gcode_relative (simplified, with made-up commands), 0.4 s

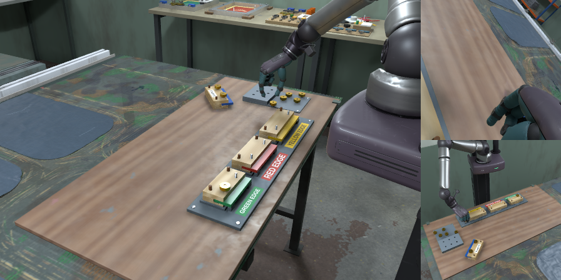R 524 -274 88, 1 1 -100, 68 74 1, 19, tips 15 23 125, 15 71 126, 7 43 74, -10 40 66, -22 39 59. Base. Camera -96 808 602, 55 -67 -50, -77 -64 1

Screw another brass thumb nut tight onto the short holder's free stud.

G91 G1 X18.8 Y-51.6 Z-29.7 A-0.1 B0.2 C6.8 S18.9
